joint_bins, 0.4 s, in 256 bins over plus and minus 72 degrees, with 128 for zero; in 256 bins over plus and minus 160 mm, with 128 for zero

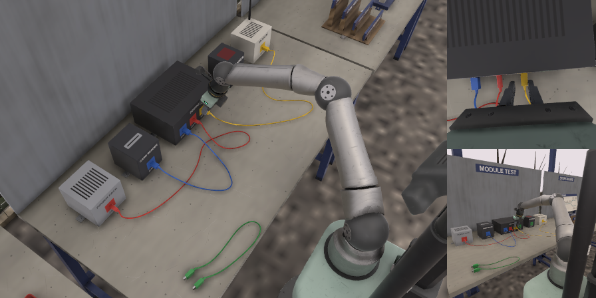R joints 47 56 54 74 -48 52 10, 711 -201 74, 34 0 -94, -1 -100 0, 27. Torso joints 448. Camera 73 654 1217, 34 -51 -79, -83 -56 1

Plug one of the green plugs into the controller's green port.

135 112 138 153 129 125 128 62 128
